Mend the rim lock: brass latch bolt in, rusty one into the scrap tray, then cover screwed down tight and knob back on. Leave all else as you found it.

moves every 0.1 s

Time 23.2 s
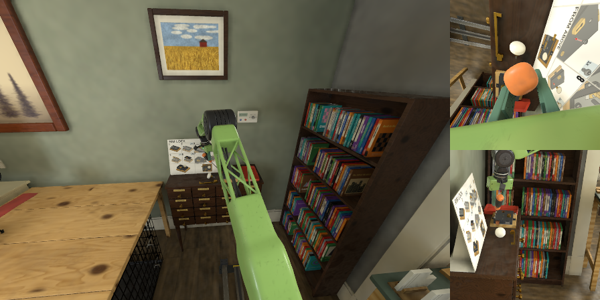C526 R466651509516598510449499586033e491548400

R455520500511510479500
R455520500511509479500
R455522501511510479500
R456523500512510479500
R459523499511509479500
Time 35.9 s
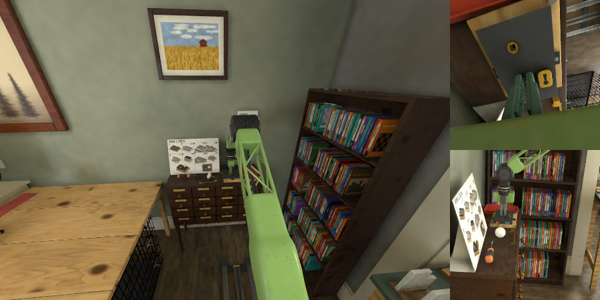C526 R511681507500600500508500400008e522554411

R500499500500483500500
R500500500500472500500
R500499500500464500500
R500500500500459500500
R500501500500458500500
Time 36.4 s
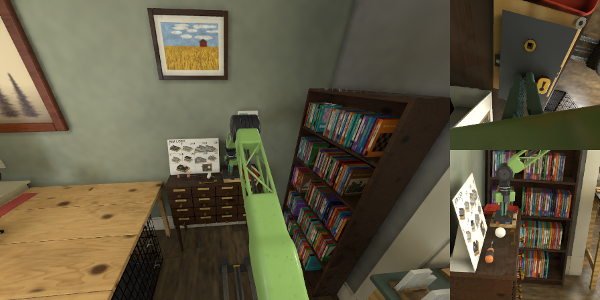C526 R511681507500600500558500419008e522554411

R500500500500458500500
R500500500500458500500
R500500500500458500500
R500500500500458500500
R500500500500458500500
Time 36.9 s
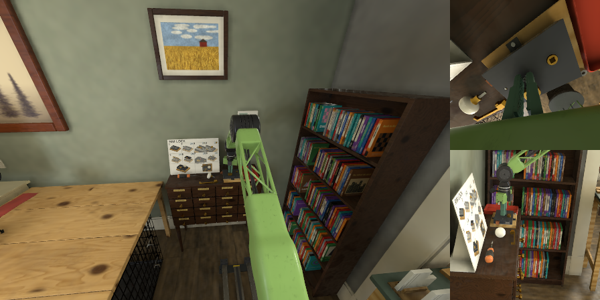C526 R511681507500600500599500483008e522554411

R500500500500459500500
R500500500500459499500
R500500500500458499500
R500500500500458500500
R501499500500466500500
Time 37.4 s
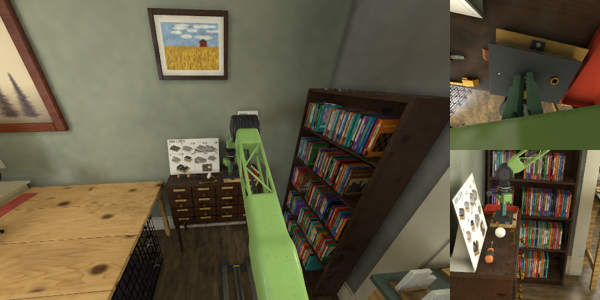C526 R511681507500600500582500557008e522554411

R500498500500476500500
R500498500500486500500
hold
hold
hold
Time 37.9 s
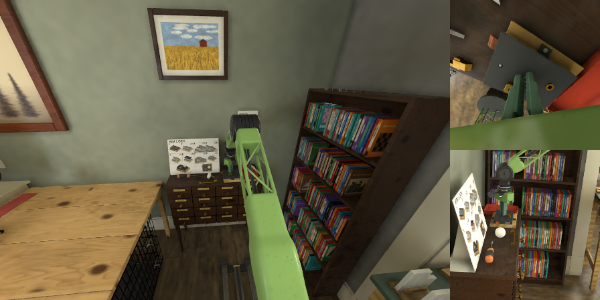C526 R511681507500600500566500575008e522554411

R500496500
R500491500
R500486500
R503486498
R515489492500498500500
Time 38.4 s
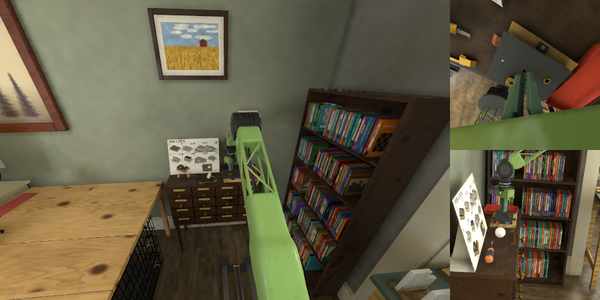C526 R513675507500600500566500575008e522551409

R528494485500496500500
R538499479500495500500
R542503477499494500500
R539504479499495500500
R532505483500496500500
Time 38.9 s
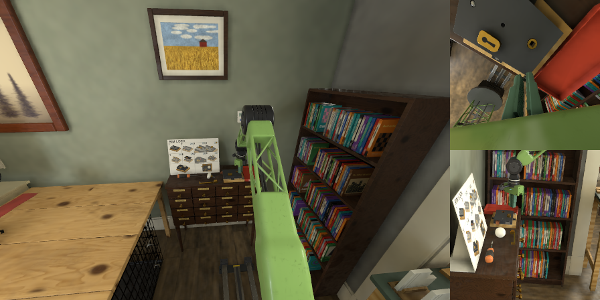C526 R532676496500600500559500581008e533543404

R520506489500497500500
R512504494
R505503498
R502502499
hold
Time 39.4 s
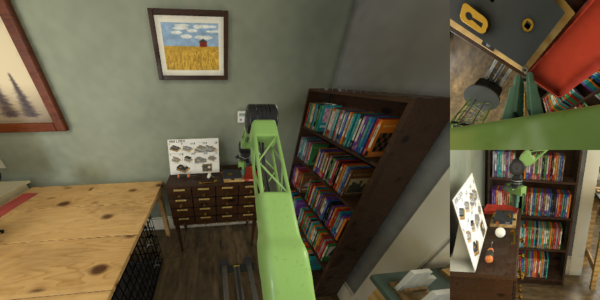C526 R537678494500600500557500582008e537542404

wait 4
R499500500
hold
hold
hold
R500506500
R500513501500499499500
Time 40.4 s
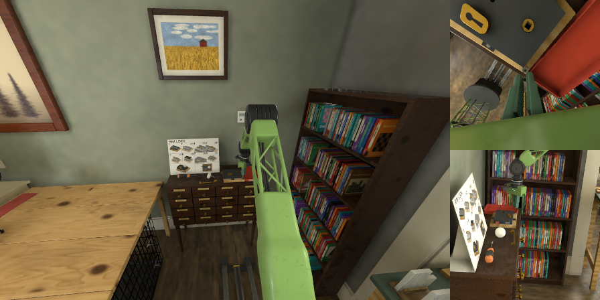C526 R536678494500600500557500582008e537542404

R500516501
R499513500
R500509499
R500507500
R500505500
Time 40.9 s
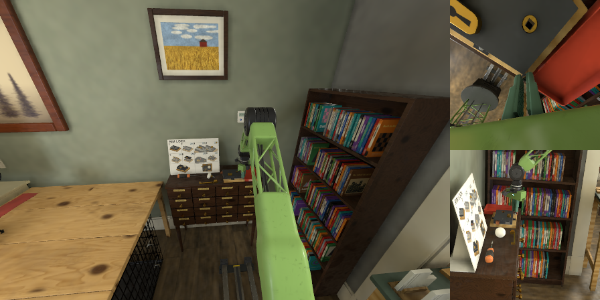C526 R536685494501600500557499582008e537546406

R500504500
hold
hold
hold
R500500500500500500510
R500500500500500500505
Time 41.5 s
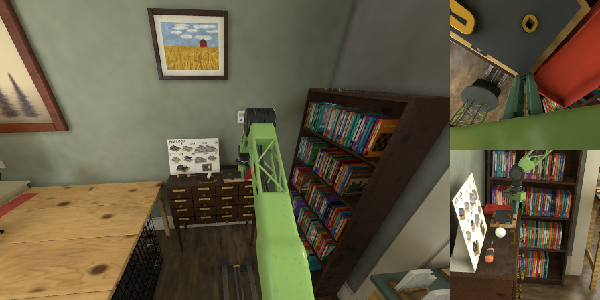C526 R536686494501600500557499582009e537546407

hold
hold
hold
hold
R500492500
R499484500500499500518
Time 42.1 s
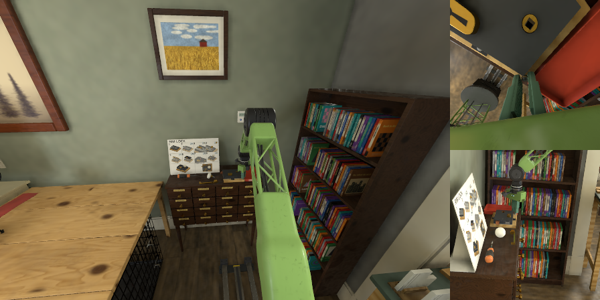C526 R536685494501600500557500582013e537545406

R494476501500494500500
R487474503500488500500
R475477505500480500500
R465483507500475500500
R459491508499473500500
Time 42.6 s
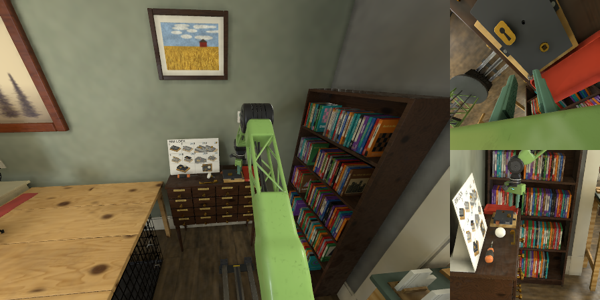C526 R526673496501600500532499595031e531541403

R459496509499473500500
R466503507500476500500
R474508505500481500500
R485510503500488501500
R494509502500494501500
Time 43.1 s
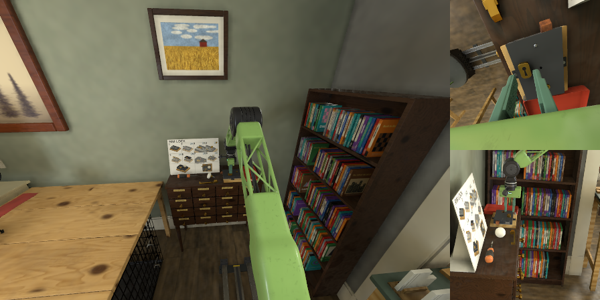C526 R510674499501600500494500600031e521545405

R500505500
R500502500
hold
hold
R500506500
R500512500
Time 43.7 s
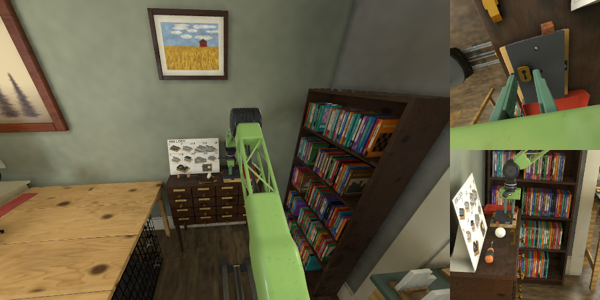C526 R510677499500600500492500600031e521546406

R501513500
R501509499
R500505499
hold
hold
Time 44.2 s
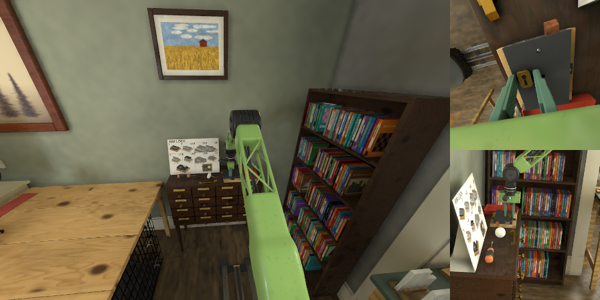C526 R510681499500600500492500600031e521548407

R500500500500500500469
hold
hold
hold
hold
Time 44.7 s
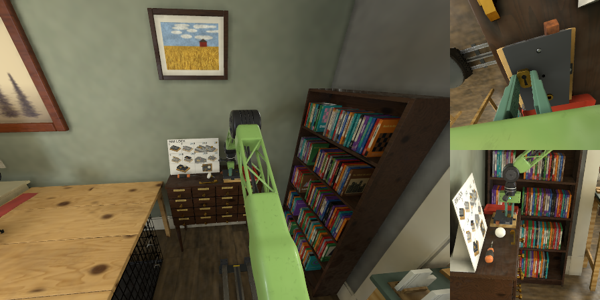C526 R510681499500600500492500600022e521548407

hold
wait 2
R500496500
R500491500
R500485501
R500483503
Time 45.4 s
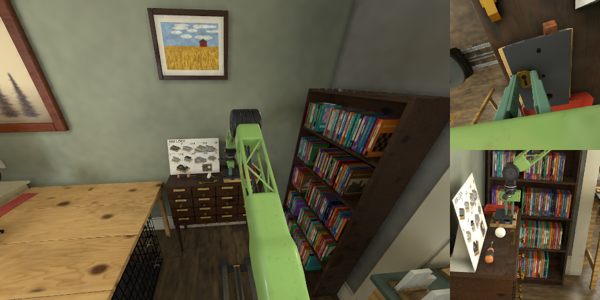C526 R510678499500600499492501600021e521547406

R500486515
R499492530
R499501543
R498507549
R498511551
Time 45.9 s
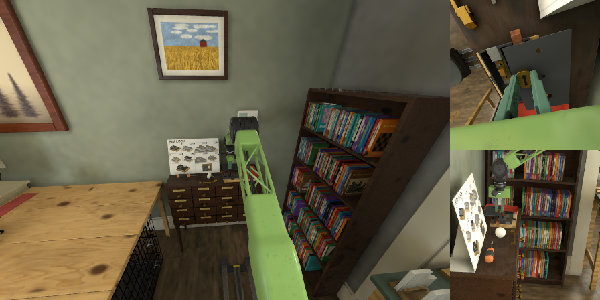C526 R510676516500600499492501600021e521559414

R498515548
R499521535
R499524521
R499520509
R500516503
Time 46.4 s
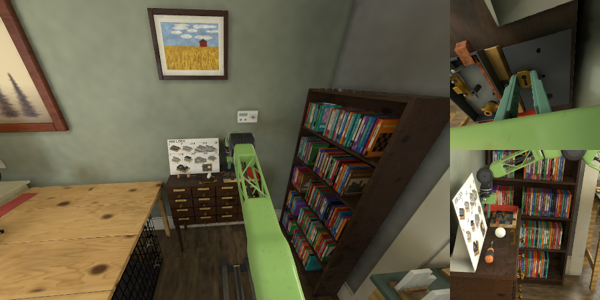C526 R509687532500600499492501600021e521581425

R500511500
R500508499
R500504499501500499500
R500501500
hold
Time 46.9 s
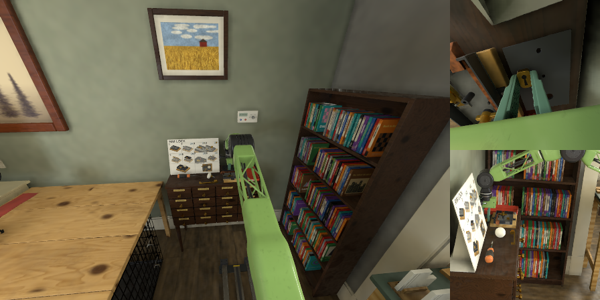C526 R509691532500600500492500600021e520582426

hold
hold
hold
R500500500500500500510
R500500500500500500508
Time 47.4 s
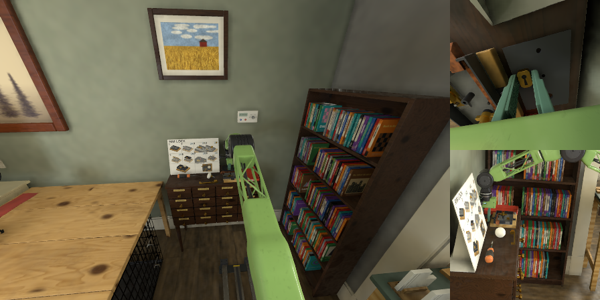C526 R509691532500600500492500600031e520583426

hold
hold
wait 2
R500492500
R500483499
R499474498
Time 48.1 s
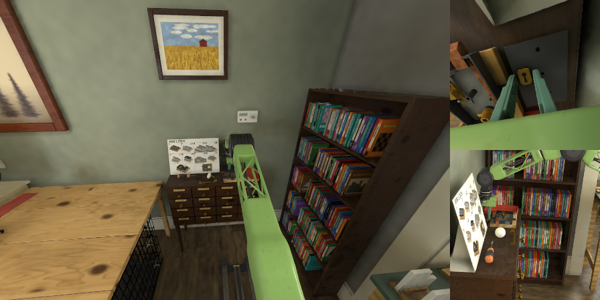C526 R509687532500600500492500600030e520581425

R498472493
R492474478
R484479464
R475485458
R471492461500501500500
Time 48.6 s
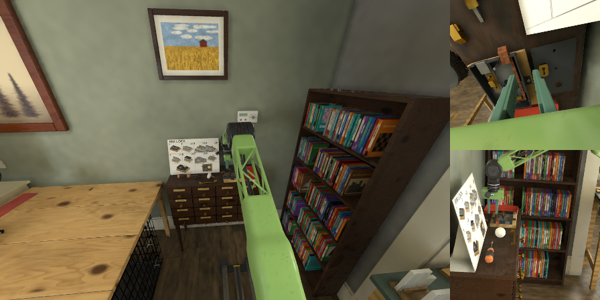C526 R503676518500600500492500600030e517562415

R469500475
R472508491
R482512499
R493509501
R500504501
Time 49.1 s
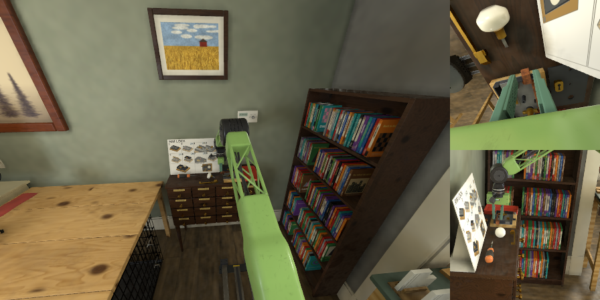C526 R491679512501600500493500600030e510559413

hold
hold
R500500500
hold
hold
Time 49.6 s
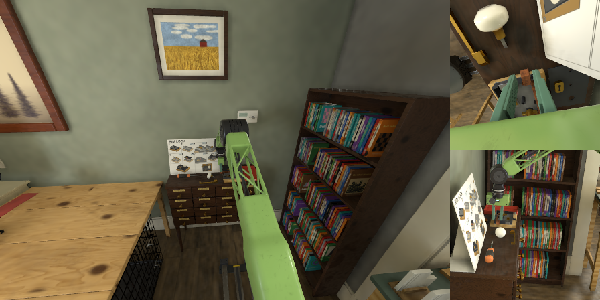C526 R491680512500600500493500600030e510560413

R500505500
R500511499499499500500
R500514499
R500513500
R500511500
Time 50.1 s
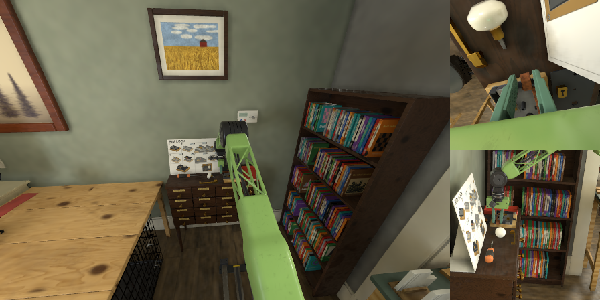C526 R491684512500600499492501600030e510562415

R500509500
hold
hold
R500500500501500500470
R500500500
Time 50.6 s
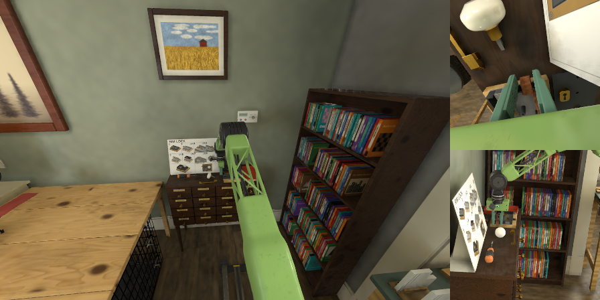C526 R491687512500600500492500600027e510563415

hold
hold
hold
hold
hold
hold
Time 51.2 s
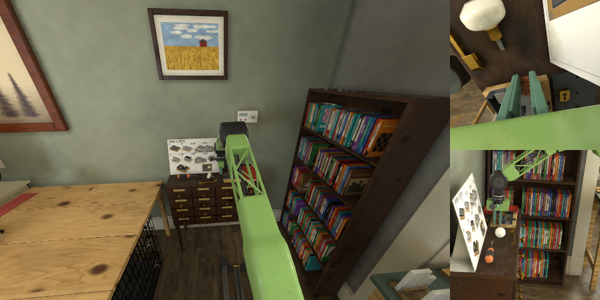C526 R491687512500600500492500600017e510563415

R500494500
R500487500
R500481500
R501479500
R508479498499497500500
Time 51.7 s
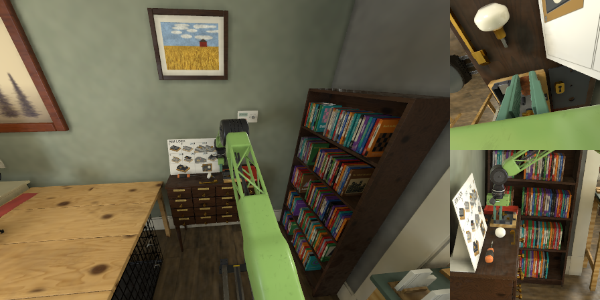C526 R492679512500600500492500600017e510559413

R517482496500493500500
R532490492500483500500
R544497489500473500500
R551501488500469500500
R552502487500468500500
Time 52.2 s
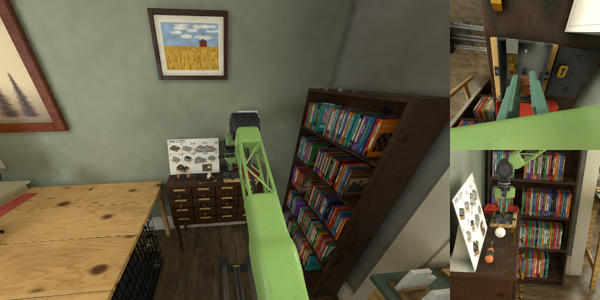C526 R512676507500600500452499588017e521551410

R551504487500467499500
R551503487500467499500
R551503487500468499500
R550505488500468500500
R543506489500472500500
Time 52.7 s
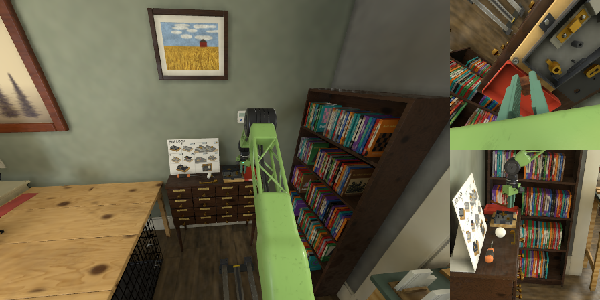C526 R539678500499600500411499545017e537546407

R535505491500479499500
R524504495500488499500
R513503497500495500500
R506503498500498500500
hold
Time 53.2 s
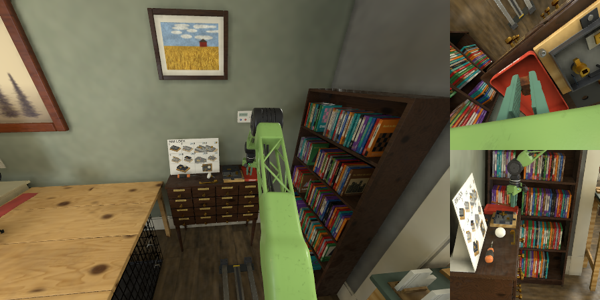C526 R548680498500600500405500530017e544546407

hold
hold
hold
R501505505500502500500
R503511509499503500500
R503517507
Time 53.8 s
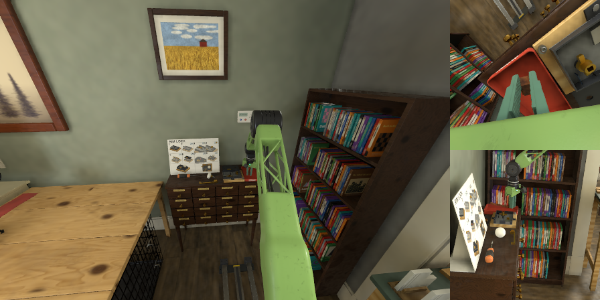C526 R549684500500600499405500532017e544549408

R501518503500501500500
R500515501501501500500
R500513500
R500509500
R499505500
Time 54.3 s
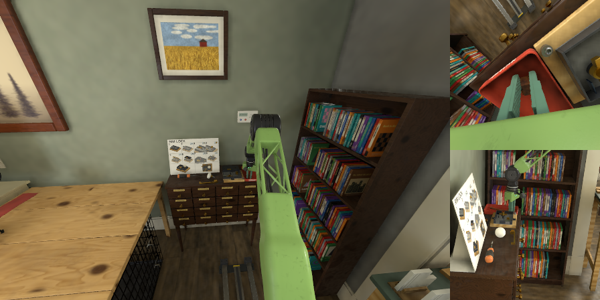C526 R549691500500600499406500533017e545554412

R500502500
R500500500
hold
hold
R500500500500500500510
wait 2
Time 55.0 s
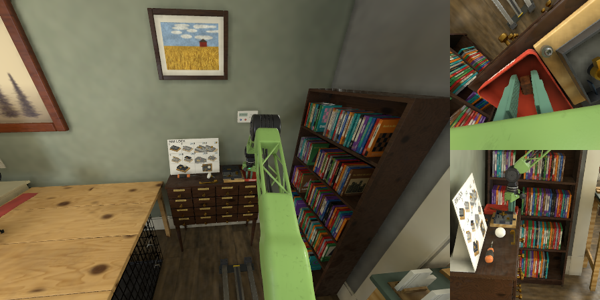C526 R549691500500600499406500533027e545554412

hold
hold
hold
R500491500
R499482500500500500503
R497474499500503500500
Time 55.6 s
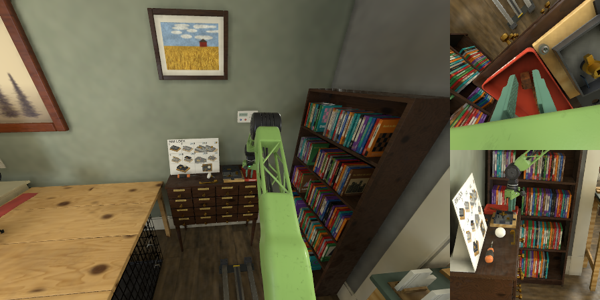C526 R549686500500600500406500534030e545552411

R494473499500508500500
R489479498500518500500
R485488498500527500500
R483497498499531500500
R484497498500532500500
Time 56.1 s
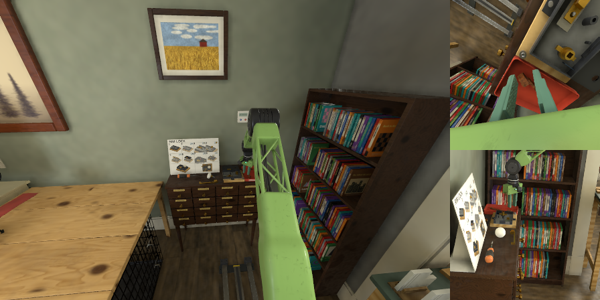C526 R542678499500600499428500569030e541546407

R484497497500532500500
R484498497500531500500
R484499498500531500500
R484499498500531500500
R484499498500532500500
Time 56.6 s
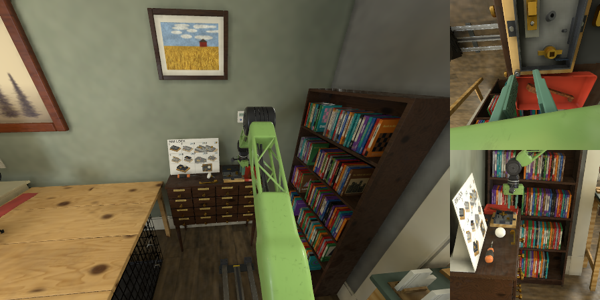C526 R533677498499600500479500598030e536545406

R483500498500532500500
R484500498500531500500
R484500497500531500500
R484500497500532500500
R484501497500532500500
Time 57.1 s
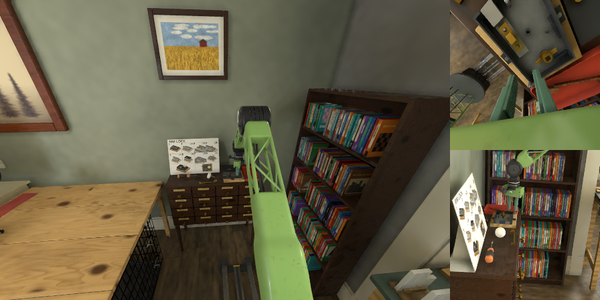C526 R525677497500600500537500593030e531544405

R484501498500531500500
R484500498500531500500
R484500498500532500500
R484500497500532500500
R484501497500531500500
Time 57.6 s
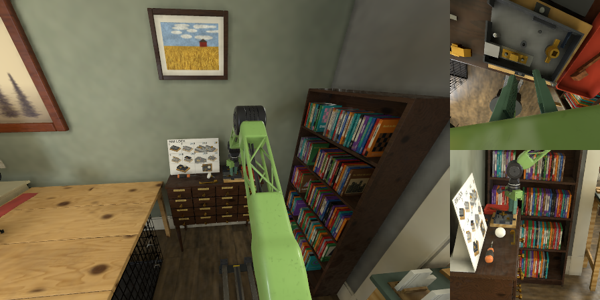C526 R516678495500600501582500557030e525543404

R484501498500531500500
R484501498500532500500
R484501498500532500500
R484501497500531500500
R484501497500531501500
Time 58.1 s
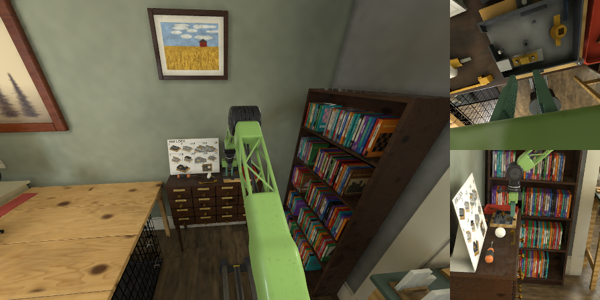C526 R507678494500600500600500502030e520543404

R484501497500532501500
R484501498500532500500
R484502498500531500500
R484502498500531500500
R484502497500532500500
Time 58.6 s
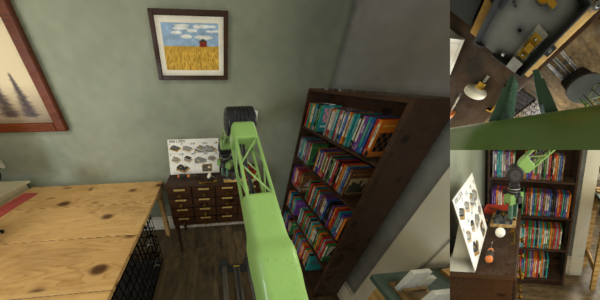C526 R499679493500600500584500445030e515544403

R483502497500532500500
R484502498500531500500
R485503498500531500500
R484504498500532500500
R484504497500531501500
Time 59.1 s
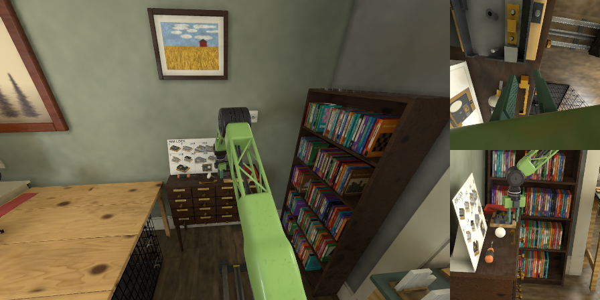C526 R490681491500600500539500408030e509545403

R486505498500527501500
R488507498500521500500
R491508499500514500500
R494507499500507500500
R498505500
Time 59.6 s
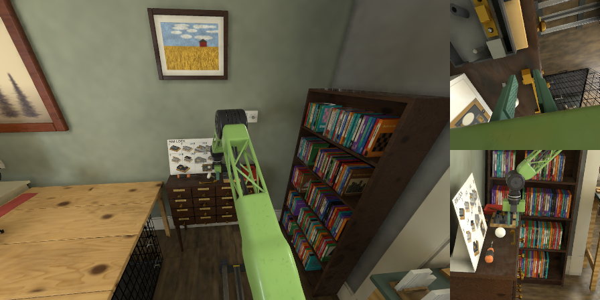C526 R485684491500600500512500401030e506547404

hold
R500501500500500500500
hold
hold
R500506499
R501512499
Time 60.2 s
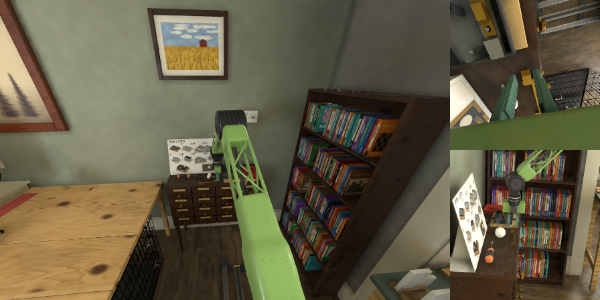C526 R485686491500600500512500401030e505548404

R501515499
R500514500
R500511500
R500508500
hold
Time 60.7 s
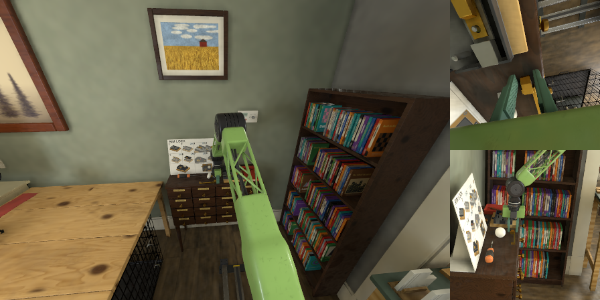C526 R486692490500600500512500401030e505551407

R500501500
R500501500500500500470
hold
R500500500
hold
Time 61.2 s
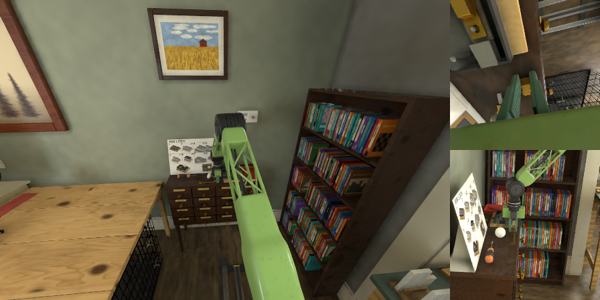C526 R486692490500600500512500401018e505552407

hold
hold
hold
hold
R500491500500499500500
R500483500500497500500
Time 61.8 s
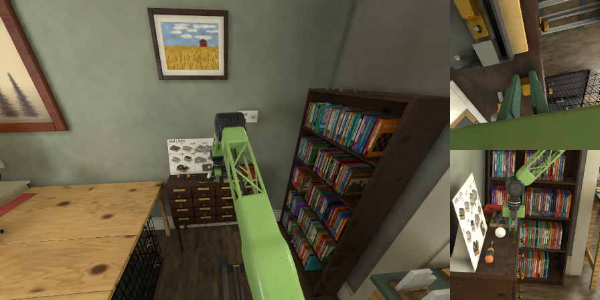C526 R486690490500600500513500401017e505551406

R500481501500486500500
R500486502500474501500
R501489504500469501500
R502490505500468500500
R501492506500468500500
